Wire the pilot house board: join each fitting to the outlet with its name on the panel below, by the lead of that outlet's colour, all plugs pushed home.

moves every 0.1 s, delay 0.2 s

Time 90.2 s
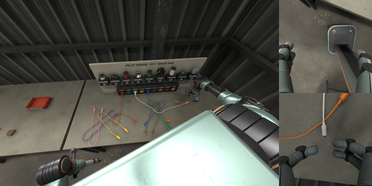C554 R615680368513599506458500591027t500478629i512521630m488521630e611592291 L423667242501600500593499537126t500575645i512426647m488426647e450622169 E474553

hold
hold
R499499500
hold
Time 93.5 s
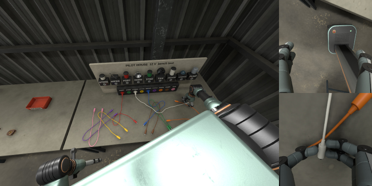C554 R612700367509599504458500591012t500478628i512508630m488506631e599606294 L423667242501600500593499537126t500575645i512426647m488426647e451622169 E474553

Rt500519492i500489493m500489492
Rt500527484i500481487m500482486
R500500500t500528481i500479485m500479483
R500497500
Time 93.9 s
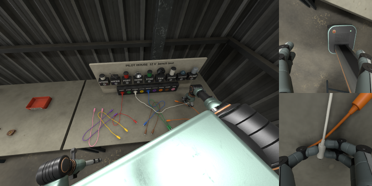C554 R612700367509599504458500591008t500480629i512506630m488504631e599606294 L423667242501600500593499537126t500575645i512426647m488426647e451622169 E474553

R499492500i500479484m500478483
R500485500t500526482i500479485m500478484
R500478499t500524484i500481487m500480486
R499473498t500522487i500482489m500481488
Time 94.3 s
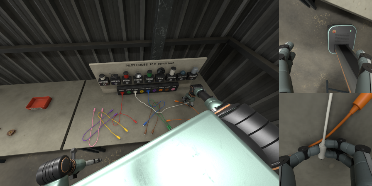C554 R612699366509599504458500591006t500482629i512506631m488505632e600605293 L423667242501600500593499537126t500575645i512426647m488426647e451622169 E474553

R499470498t500522486i500482488m500481487
R500472499
R500478499
R499487499
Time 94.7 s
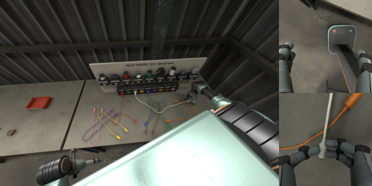C554 R612688367509599505458500591006t500482630i512506633m488505633e607598291 L423667242501600500593499537126t500575645i512426647m488426647e451622169 E474553

R499495499
hold
hold
hold
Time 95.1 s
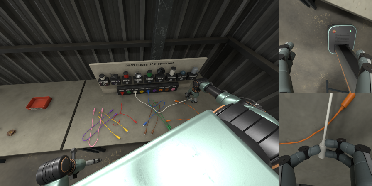C554 R612683367509599504458500591006t500482630i512506633m488505633e611593291 L423667242501600500593499537126t500575645i512426647m488426647e451622169 E474553

hold
hold
hold
hold
R499498498
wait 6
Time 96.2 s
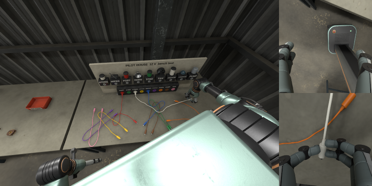C554 R612683366509599504458500591006t500482630i512506633m488505633e611593290 L423667242501600500593499537126t500575645i512426647m488426647e451622169 E474553

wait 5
R491492493500501500500
R480486485500503500500
R469487476500504500500
R460492470500506500500
R457496468500508500500i500481487m500480486
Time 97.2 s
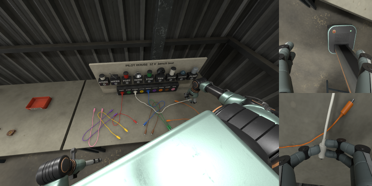C554 R607679362509599504461500592006t500482630i512506633m488505633e614589289 L423667242501600500593499537126t500575645i512426647m488426647e450622169 E474553

R455498468499509500500
R455499467499509500500
R455499467500510500500
R455500467500510501500
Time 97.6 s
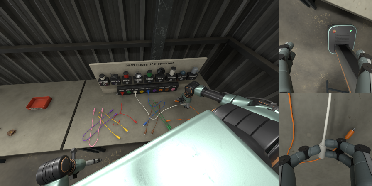C554 R589678349510599503471500596006t500482630i512506633m488505633e618585285 L423667242501600500593499537126t500575645i512426647m488426647e451622169 E474553

R455501468500510501500
R455503468500511500500
R455504467500511500500
R456504468500510500500
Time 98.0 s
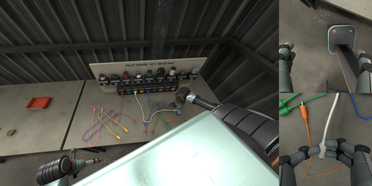C554 R570679335510599502486500599006t500482630i512506633m488505633e614596277 L423667242501600500593499537126t500575645i512426647m488426647e451622169 E474553

R456505468499509500500
R456508469499508500500
R460512472500507500500
R471524479500506500500
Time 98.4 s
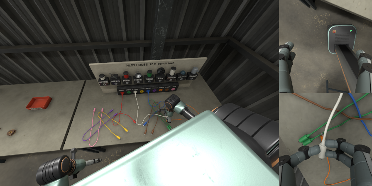C554 R552681322510599500500500600006t500482630i512506633m488505633e597616261 L423667242501600500593499537126t500575645i512426647m488426647e451622169 E474553

R485535488500505500500
R494535495500503500500
R499527498t500524483i500479485m500478485
R501516500t500526480i500478483m500477482
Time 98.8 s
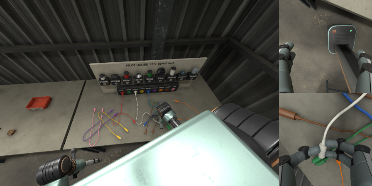C554 R542693314511599499509500600006t500482630i512506633m488505633e576626247 L423667243501600500593499537126t500575645i512426647m488426647e451622170 E474553

R501507500t500525483i500479485m500478484
Rt500519488i500487489m500486489
Rt500506497i500502496m500503496
Rt500497499i500513498m500515498
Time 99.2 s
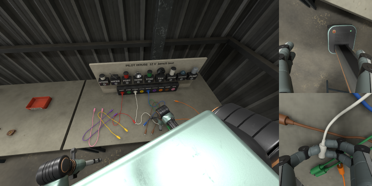C554 R541699314510599499509500600006t500483630i512506633m488505633e573627246 L423667242501600500593499537126t500575645i512426647m488426647e451622169 E474553

Rt500494499i500514498m500516498
Rt500493500i500513499m500513499
Rt500497500i500506500m500506500
Ri500501500m500501500
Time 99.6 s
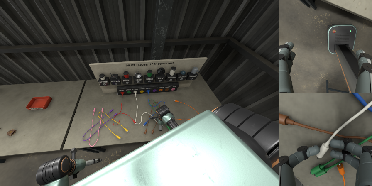C554 R541699314510599499509500600022t500479629i512518630m488518630e573627246 L423667242501600500593499537126t500575645i512426647m488426647e451622169 E474553

Rm500499501
hold
hold
hold
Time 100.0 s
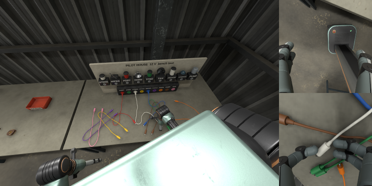C554 R541699314510599499509500600027t500477629i512522630m488521630e573627246 L423667242501600500593499537126t500575645i512426647m488426647e451622169 E474553

hold
R500500500
hold
Ri500500501
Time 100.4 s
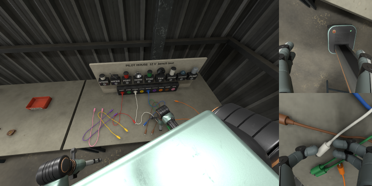C554 R541699314510599499509500600027t500477629i512521630m488521631e573627246 L423667242501600500593499537126t500575645i512426647m488426647e451622169 E474553

R500500500
hold
hold
hold
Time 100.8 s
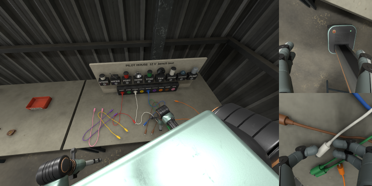C554 R541699314510599499509500600027t500477629i512521631m488521631e573627246 L423667242501600500593499537126t500575645i512426647m488426647e451622169 E474553

R501484500
R502469501500498500500
R507463507500486500500
R514463514500472499500
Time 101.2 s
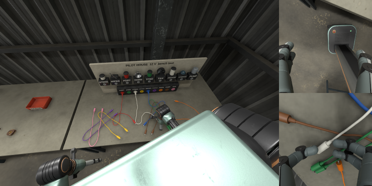C554 R541695314510599499509500600027t500477629i512521631m488521631e574627246 L423667242501600500593499537126t500575645i512426647m488426647e451622169 E474553

R520472520500463499500
R523485523500460499500
R523492524500459499500
R522495523500459500500
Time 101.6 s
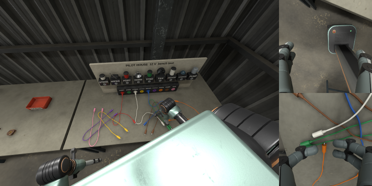C554 R548682321511599504467500595027t500478629i512521631m488521631e586623253 L423667242501600500593499537126t500575645i512426647m488426647e451622170 E474553

R521495521500458500500
R520496519500459500500
R520497519501459500500
R519497520501459500500
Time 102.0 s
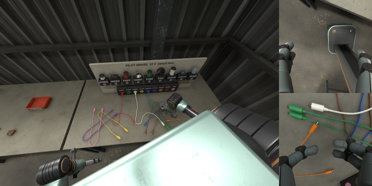C554 R557680331507599509419500559027t500478629i512521631m488521631e601613264 L423667242501600500593499537126t500575645i512426647m488426647e451622169 E474553

R519497520501459500500
R519497519501459500500
R519498520501459500500
R519498520501460500500
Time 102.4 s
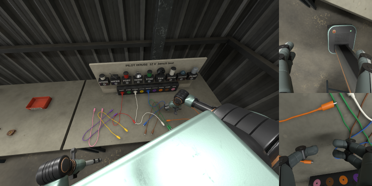C554 R565679340500599513400500502027t500478629i512521631m488521631e613599274 L423667242501600500593499537126t500575645i512426647m488426647e451622169 E474553

R519498520501462500500
R519499520501463500500
R519499520500466500500
R519499519500467500500
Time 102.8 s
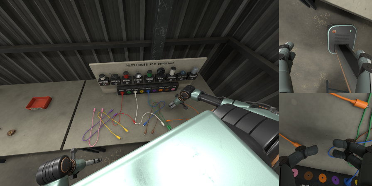C554 R573678348493599512415500448027t500478629i512521631m488521631e618588282 L423667242501600500593499537126t500575645i512426647m488426647e451622169 E474553

R519499520501470500500
R519499519501473500500
R516499516501479500500
R512499513500485500500
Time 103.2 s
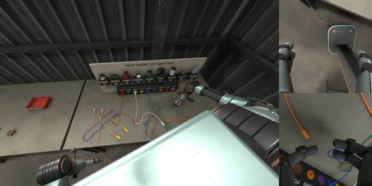C554 R581678357488599507447500415027t500478629i512521631m488521631e617588286 L423667242501600500593499537126t500575645i512426647m488426647e451622169 E474553

R506499507500492500500
hold
hold
hold
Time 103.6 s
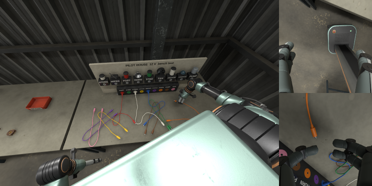C554 R585678362486599505463499407027t500478629i512521631m488521631e613591288 L423667242501600500593499537126t500575645i512426647m488426647e451622169 E474553

R500498499
B498496504
B492485515
B484472528
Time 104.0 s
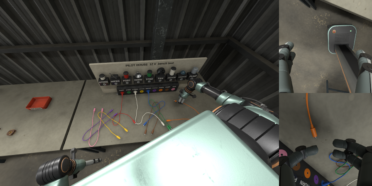C554 R585678362486599505463500407027t500478629i512521631m488521631e614591288 L423667242501600500593499537126t500575645i512426647m488426647e451622169 E474553

B479462537
B479461537
B483470529
B491485516
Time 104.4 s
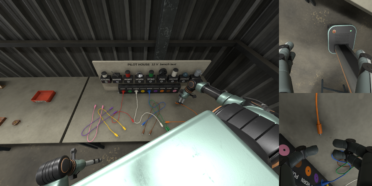C554 R586678362487599505463500407027t500478629i512521631m488521631e614591287 L424667242502600500593498537126t500575645i512426647m488426647e449622170 E474553

hold
hold
hold
hold
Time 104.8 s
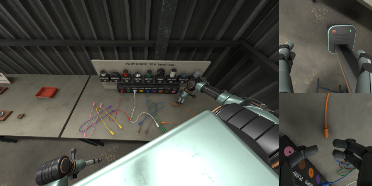C554 R583679362486599505463500407027t500478629i512521631m488521631e611591288 L421667242501600500593499537126t500575645i512426647m488426647e447622168 E474553

hold
hold
hold
hold
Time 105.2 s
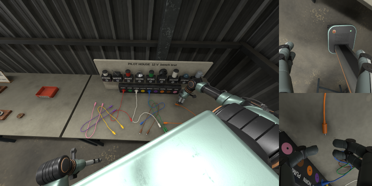C554 R586678362486599505463500407027t500478629i512521631m488521631e614591288 L423667242501600500593499537126t500575645i512426647m488426647e451622169 E474553

hold
R499510498500500498500
R503524498499500496500
R505534497498500495500
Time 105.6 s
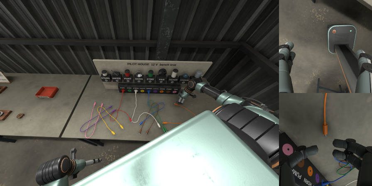C554 R586679362487599505463500407027t500478629i512521631m488521631e614591288 L423667242501600500593499537126t500575645i512426647m488426647e451622169 E474553

R504537497498500494500
R501533497
R499524498 L499500499
R499515499500501499500
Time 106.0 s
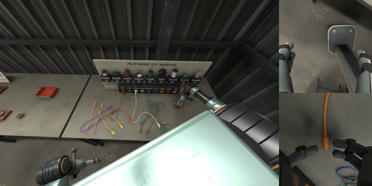C554 R587693361493600502463500407027t500478629i512521631m488521631e604604287 L423667242501600500593499537126t500575645i512426647m488426647e450622169 E474553

R499507499
hold
hold
hold
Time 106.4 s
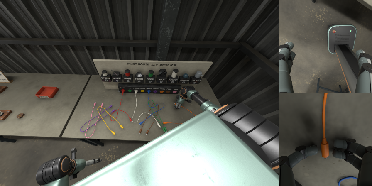C554 R587700361495600502462500407027t500478629i512521631m488521631e598609287 L423667242501600500593499537126t500575645i512426647m488426647e451622169 E474553

Rt500504500i500495500m500496500
Rt500505500m500495500
Ri500495500m500495500
R500499499t500503500i500495500m500495500
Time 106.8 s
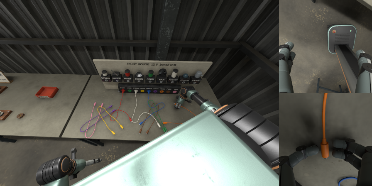C554 R587700361495600502462500407023t500480629i512519631m488519631e598609287 L423667242501600500593499537126t500575645i512426647m488426647e451622169 E474553

Rt500503500i500495500m500495500
Rt500503500i500495500m500495500
Rt500503500i500494500m500495500
Rt500503498i500496498m500496498
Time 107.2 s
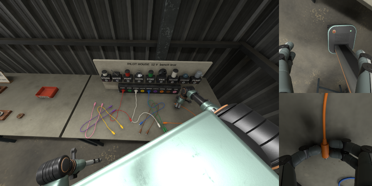C554 R587700361495600502462500407013t500484630i512514631m488513631e598609287 L423667242501600500593499537126t500575645i512426647m488426647e451622169 E474553

Rt500513491i500489493m500489493
Rt500521483i500483487m500483487
Rt500523482i500481486m500481487
R499495499t500523483i500480487m500480487
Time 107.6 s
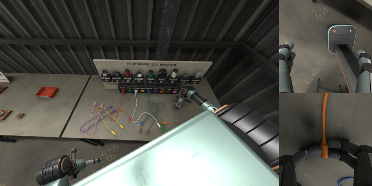C554 R587700361495600502462500407009t500485628i512511630m488511630e598609287 L423667242501600500593499537126t500575645i512426647m488426647e451622169 E474553

R499490499i500480488m500480488
R500484499
R500479499m500480487
R500474499
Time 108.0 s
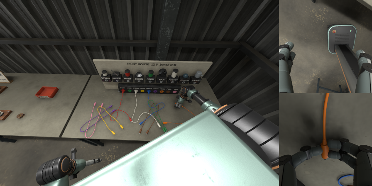C554 R587697361495600502462500407007t500486628i512511630m488510630e600608287 L423667242501600500593499537126t500575645i512426647m488426647e451622169 E474553

R500471498
R499472499
R499478499
R499486499
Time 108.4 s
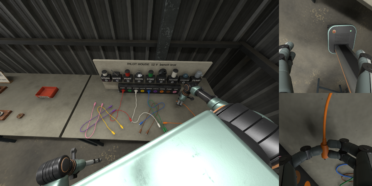C554 R587687361495600502462500407007t500486628i512511630m488510630e606602287 L423667242501600500593499537126t500575645i512426647m488426647e451622169 E474553

hold
hold
hold
R486492496500504500500
R471487493500510500500
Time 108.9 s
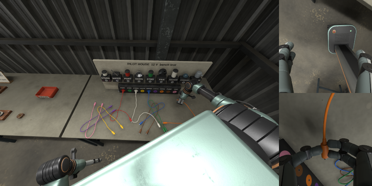C554 R587682361495600502462500407007t500486628i512511630m488510630e610597288 L423667242501600500593499537126t500575645i512426647m488426647e451622169 E474553

R455488489500520500500
R445494487500530501500
R441497491501538501500
R446499499501541500500
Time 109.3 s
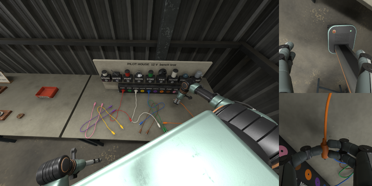C554 R576679358495600503448500414007t500486628i512511630m488510630e609599286 L423667242501600500593499537126t500575645i512426647m488426647e451622169 E474553

R463501521501542500500
R481505543501541501500
R493517550500537501500
R499529545500529500500
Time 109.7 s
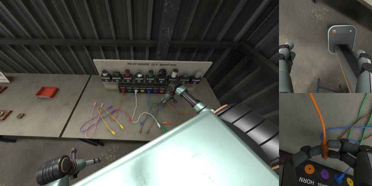C554 R555679360497600507410501457007t500486628i512511630m488510630e592615285 L423667243501600500593499537126t500575645i512426647m488426647e451622170 E474553

R501529531501517500500
R501522518
R502511507
R501503501501500499500
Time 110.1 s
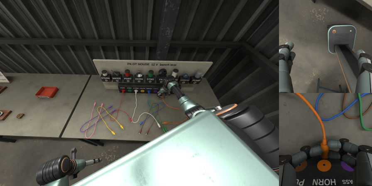C554 R553689378499600507400500498007t500486628i512511630m488510630e574618297 L423667242501600500593499537126t500575645i512426647m488426647e451622169 E474553

R501499499
hold
hold
hold
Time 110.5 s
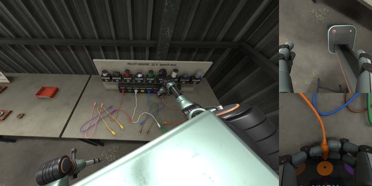C554 R553692381500600508400500499007t500486628i512511630m488510630e571618300 L423667242501600500593499537126t500575645i512426647m488426647e451622169 E474553

R500499505500501501500
R501499511500502501500
R501498512
R500499509
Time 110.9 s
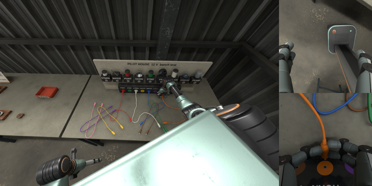C554 R553692381500600508400500500007t500486628i512511630m488510630e570618301 L423667242501600500593499537126t500575645i512426647m488426647e451622169 E474553

R500499508
R500498507501500500500
R500497507502500499500
R501496508503500499500
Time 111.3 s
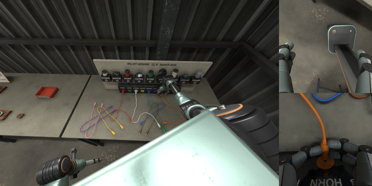C554 R553692386499600508400499501007t500486628i512511630m488510630e567616305 L423667242501600500593499537126t500575645i512426647m488426647e451622169 E474553

R501496510505500500500
R500495512506500500500
R500495513505500500500
R501495514
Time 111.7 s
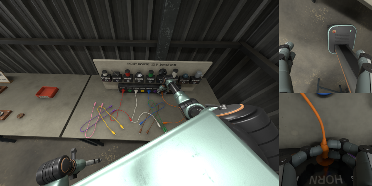C554 R553692389500599511400500501007t500486629i512511630m488511630e567615307 L423667243501600500593499537126t500575645i512426647m488426647e451622170 E474553

hold
hold
R500496506
R500497502
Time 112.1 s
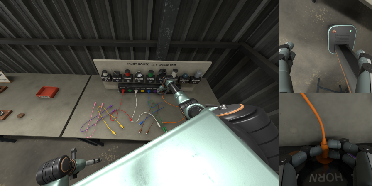C554 R553692391500599514400500501008t500486629i512511630m488511631e566615308 L423667243501600501593499537126t500575645i512426647m488426647e451622170 E474553

R500498500
R500498498
R500498498501500500500
hold
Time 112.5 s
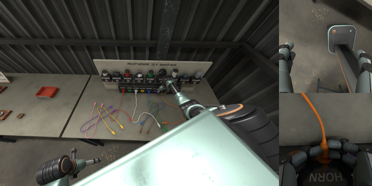C554 R553692390500599515400500501008t500486629i512511630m488511631e567616305 L423667242501600500593499537126t500575645i512426647m488426647e451622169 E474553

hold
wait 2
Rt500513492i500489494m500489494
Rt500499500i500499500m500499500
Rt500498500i500501500m500501500
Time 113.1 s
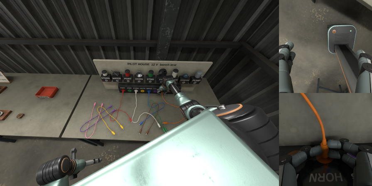C554 R553692389500599515400500501008t500486629i512511630m488511631e568616304 L423667242501600500593499537126t500575645i512426647m488426647e451622169 E474553

R500499499t500498500i500502500m500503500
Rt500497499i500503499m500504499
Rt500493500i500508500m500509499
Ri500509500
